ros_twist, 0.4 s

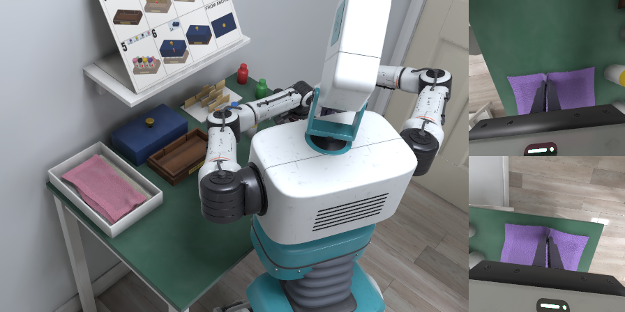R 515 -318 16, 0 0 -100, -90 -44 0, 5. L 430 -151 17, 0 -1 -100, 90 43 0, 4. Base. Camera -600 527 1194, 65 -30 -70, -35 -93 8

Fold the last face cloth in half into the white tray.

right_twist: {linear: {x: 0.001, y: 0.000, z: 0.007}, angular: {x: 0.00, y: 0.00, z: 0.00}}
right_gripper: {position: 0.000}
left_twist: {linear: {x: 0.001, y: -0.001, z: 0.008}, angular: {x: 0.01, y: 0.01, z: 0.02}}
left_gripper: {position: 0.000}
cmd_vel: {linear: {x: 0.000, y: 0.000}, angular: {z: 0.000}}
